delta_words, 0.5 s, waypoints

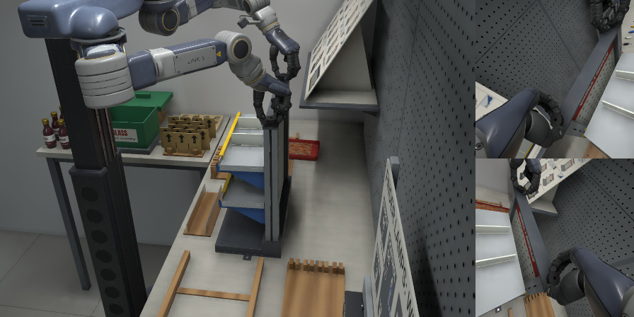R 64 503 1080, -1 100 -1, 85 1 52, 23, tips 15 29 124, 24 66 125, 6 67 125, -10 41 60, -22 40 54. L 123 502 1395, 0 100 1, -78 -1 63, 23, tips 15 -27 124, 24 -65 125, 6 -66 125, -10 -42 59, -22 -41 54. Base. Camera 912, -2 50 87, 100 4 0

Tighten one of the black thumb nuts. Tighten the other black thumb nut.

R right 1 up 1 cw 50 close 17t502509498i499496499m500494498r500501497l500501497 L right 0 cw 50 close 15t499498499i500503499m500502499r500500498l500499498 B500500500
